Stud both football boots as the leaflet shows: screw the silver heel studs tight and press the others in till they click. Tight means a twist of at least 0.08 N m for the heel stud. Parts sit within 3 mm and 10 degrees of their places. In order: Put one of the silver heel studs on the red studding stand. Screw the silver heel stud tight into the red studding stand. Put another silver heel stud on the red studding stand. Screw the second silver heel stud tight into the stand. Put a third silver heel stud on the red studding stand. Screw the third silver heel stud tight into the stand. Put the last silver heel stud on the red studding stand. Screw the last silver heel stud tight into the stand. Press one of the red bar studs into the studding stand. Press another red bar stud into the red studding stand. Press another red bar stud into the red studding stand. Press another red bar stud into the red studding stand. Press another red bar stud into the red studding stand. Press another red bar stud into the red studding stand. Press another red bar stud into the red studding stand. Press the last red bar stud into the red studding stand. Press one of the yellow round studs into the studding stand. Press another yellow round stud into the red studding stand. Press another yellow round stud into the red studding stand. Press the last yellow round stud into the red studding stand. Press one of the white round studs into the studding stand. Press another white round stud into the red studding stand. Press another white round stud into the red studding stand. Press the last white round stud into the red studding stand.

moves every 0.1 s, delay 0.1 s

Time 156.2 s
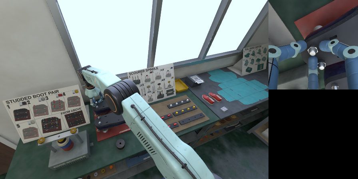C543 R438655379500600500581500441027t500478646i518511646m481510647e494574315

R500499500500477500500
R500499500500457500500
R500499500500447500500
R500500500500445500500
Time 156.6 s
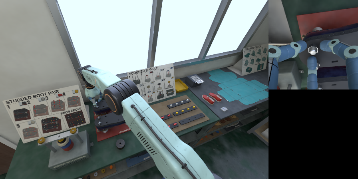C543 R438655379500600500600500491027t500478646i519511646m481508646e494574315

R501501500500445500500m500504500
R500500500500446500500m500501500
R500500500500446500500
R500500500500446501500
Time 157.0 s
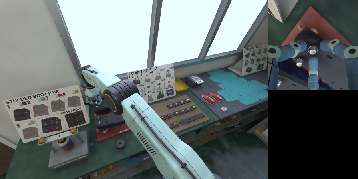C543 R438655379500600500574500568028t500478646i519511646m481511646e493574315

R500500500500446501500
R500500500500447500500
R500500500500447500500
R500500500500447500500
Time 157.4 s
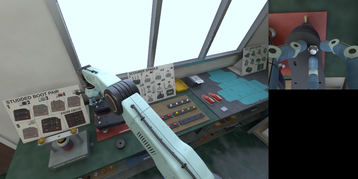C543 R438655379500600500501500600028t500478646i519511646m481511646e493574315

R500502500501447500500
R500504500501449500500
R500502500500468500500
hold
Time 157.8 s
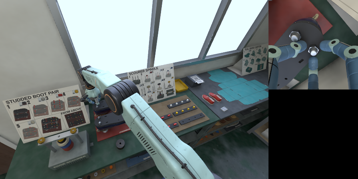C543 R438656379500600500438500578027t500479646i519511646m481511646e493574315

hold
R500501500500500500500
hold
Rt500504500i497498500m504498500
hold
Rt500504500i497498500
